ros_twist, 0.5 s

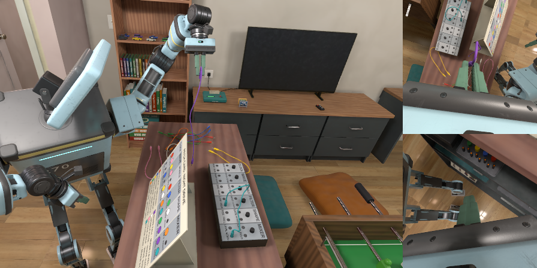R 286 10 61, -17 50 -85, 95 31 -1, 0. L 249 503 457, 43 -20 -88, -42 -91 0, 9. Base. Camera 1005 -9 781, -68 48 -55, 54 84 7

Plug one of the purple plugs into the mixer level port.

right_twist: {linear: {x: 0.000, y: 0.000, z: 0.000}, angular: {x: 0.00, y: 0.00, z: 0.00}}
right_gripper: {position: 0.000}
left_twist: {linear: {x: -0.012, y: -0.023, z: 0.002}, angular: {x: 0.00, y: 0.00, z: 0.00}}
left_gripper: {position: 0.000}
cmd_vel: {linear: {x: 0.000, y: 0.000}, angular: {z: 0.000}}
